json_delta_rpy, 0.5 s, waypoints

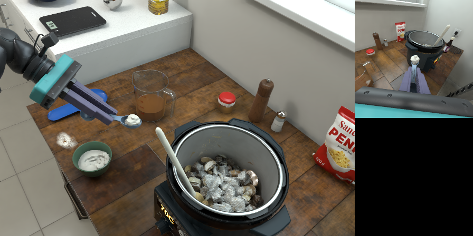R 313 -556 248, -63 -54 -56, -64 76 0, 15. Camera -176 -356 767, 54 -46 -71, -60 -80 6

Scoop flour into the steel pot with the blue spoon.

{"arm": {"position": {"x": -77.0, "y": -59.8, "z": 52.8}, "rotation": {"roll": 0.5, "pitch": -0.2, "yaw": -8.3}, "grip": 0.00}}
